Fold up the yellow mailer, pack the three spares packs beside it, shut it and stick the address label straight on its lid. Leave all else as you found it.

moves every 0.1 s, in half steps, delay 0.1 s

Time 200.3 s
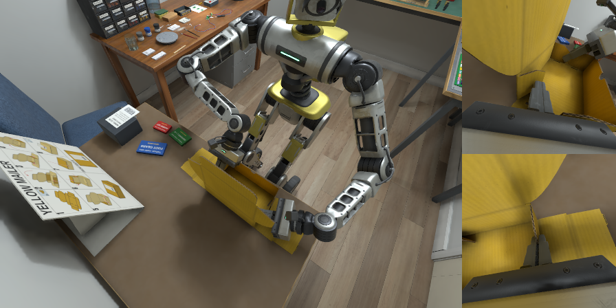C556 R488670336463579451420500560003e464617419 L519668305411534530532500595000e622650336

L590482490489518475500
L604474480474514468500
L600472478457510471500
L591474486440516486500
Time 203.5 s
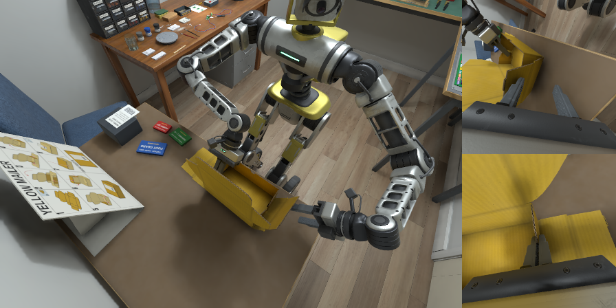C556 R488670336462578451421500561003e464617420 L551658301435563542553577466059e635634330

L445494519500504500500
L448496526
L450498526494498501500
L447500522483498505500
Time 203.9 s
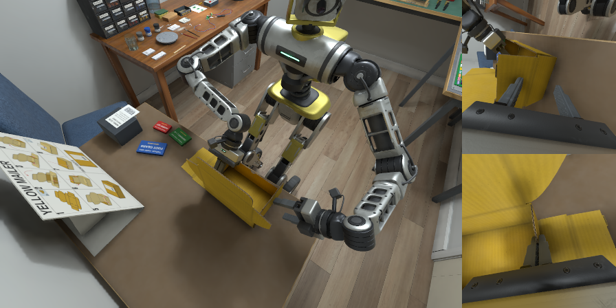C556 R488670336462578451421500561003e464617419 L539657305438563547551578463063e625637327

L448502514467496503500
L454510505452492494500
L466520495442488486494
R504506499 L476526489436486483500
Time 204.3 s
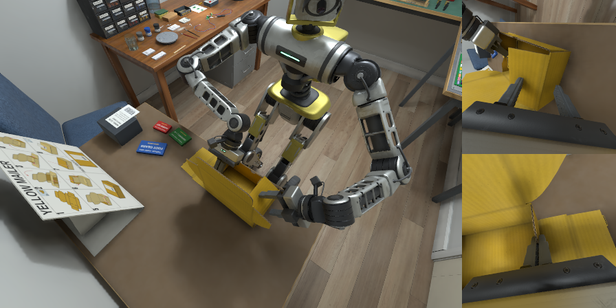C556 R488670337462578451421500561003e464617420 L529658308437572529552567447063e623638327

L485530485436482483484
L491534482438478483500
L497540483440474482490
L503546484445468479491
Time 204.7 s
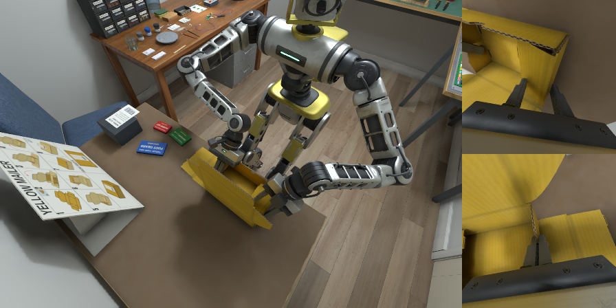C556 R488670337462578451421500561003e464617419 L525665305448583478569525432039e622639327

L502542488457470479495
L509522487476482487500
L513504488491494494485
L515498487495500493500
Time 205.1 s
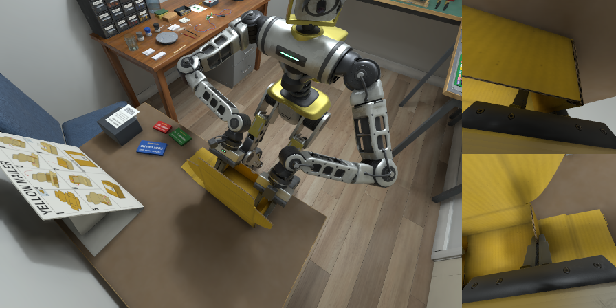C556 R488670336462578451421500561003e464617419 L526671303463579451580501441033e617643329

L515500485495498487490
L513500486493498486490
L508500489492498488491
L504500493496496491493
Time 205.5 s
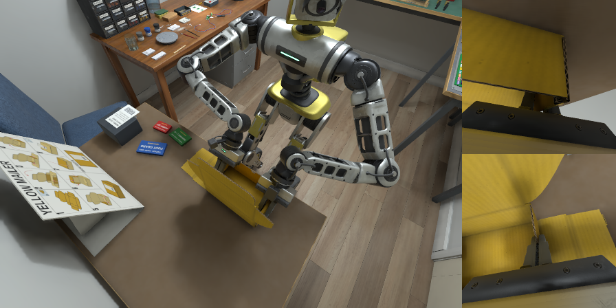C556 R489670336463578450420501560002e464617419 L528670302466578448580495440014e617642328

L503506495497496495494
L503522495497496495495
L503528495497496493495
L501526494
